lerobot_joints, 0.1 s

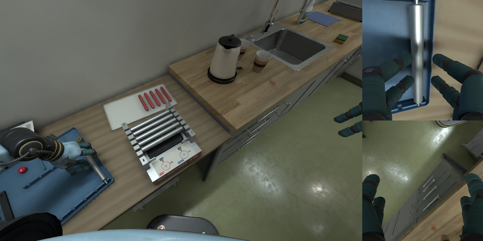R joints 107 93 -77 122 106 -115 -45, 327 -387 1071, 0 0 -100, 21 98 0, 112, tips 19 -66 131, 19 66 131, -19 66 131, -19 -66 131. L joints 94 107 -124 129 -107 52 -15, 320 368 787, 21 -17 -96, 74 -61 27, 26, tips 18 21 131, 19 -21 131, -19 -21 131, -19 21 131. Torso joints 656. Base. Camera 124 6 1347, 59 5 -81, 8 -100 0
{"right_j1.pos": 106.9, "right_j2.pos": 92.5, "right_j3.pos": -77.2, "right_j4.pos": 121.9, "right_j5.pos": 105.9, "right_j6.pos": -115.3, "right_j7.pos": -45.1, "right_grip.pos": 100, "right_thumb_x.pos": 18.6, "right_thumb_y.pos": -65.9, "right_thumb_z.pos": 131.1, "right_index_x.pos": 18.6, "right_index_y.pos": 65.7, "right_index_z.pos": 131.2, "right_middle_x.pos": -18.6, "right_middle_y.pos": 65.7, "right_middle_z.pos": 131.2, "right_ring_x.pos": -18.6, "right_ring_y.pos": -65.7, "right_ring_z.pos": 131.2, "left_j1.pos": 93.7, "left_j2.pos": 107.3, "left_j3.pos": -124.1, "left_j4.pos": 129.1, "left_j5.pos": -106.9, "left_j6.pos": 52.0, "left_j7.pos": -15.4, "left_grip.pos": 23, "left_thumb_x.pos": 18.4, "left_thumb_y.pos": 20.9, "left_thumb_z.pos": 131.1, "left_index_x.pos": 18.6, "left_index_y.pos": -20.9, "left_index_z.pos": 131.4, "left_middle_x.pos": -18.6, "left_middle_y.pos": -20.6, "left_middle_z.pos": 131.3, "left_ring_x.pos": -18.6, "left_ring_y.pos": 20.6, "left_ring_z.pos": 131.5, "t1.pos": 656.0, "forward.pos": 0.0, "left.pos": 0.0, "turn_left.pos": 0.0}

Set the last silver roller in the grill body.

{"right_j1.pos": 106.9, "right_j2.pos": 92.5, "right_j3.pos": -77.2, "right_j4.pos": 121.9, "right_j5.pos": 105.9, "right_j6.pos": -115.3, "right_j7.pos": -45.1, "right_grip.pos": 100, "right_thumb_x.pos": 18.6, "right_thumb_y.pos": -65.8, "right_thumb_z.pos": 131.2, "right_index_x.pos": 18.6, "right_index_y.pos": 65.7, "right_index_z.pos": 131.2, "right_middle_x.pos": -18.6, "right_middle_y.pos": 65.7, "right_middle_z.pos": 131.2, "right_ring_x.pos": -18.6, "right_ring_y.pos": -65.7, "right_ring_z.pos": 131.2, "left_j1.pos": 92.1, "left_j2.pos": 105.6, "left_j3.pos": -126.8, "left_j4.pos": 128.0, "left_j5.pos": -109.6, "left_j6.pos": 48.1, "left_j7.pos": -13.6, "left_grip.pos": 23, "left_thumb_x.pos": 18.4, "left_thumb_y.pos": 21.0, "left_thumb_z.pos": 131.1, "left_index_x.pos": 18.6, "left_index_y.pos": -21.5, "left_index_z.pos": 131.5, "left_middle_x.pos": -18.6, "left_middle_y.pos": -20.6, "left_middle_z.pos": 131.6, "left_ring_x.pos": -18.6, "left_ring_y.pos": 20.9, "left_ring_z.pos": 131.4, "t1.pos": 656.0, "forward.pos": -0.2, "left.pos": 0.0, "turn_left.pos": 0.0}
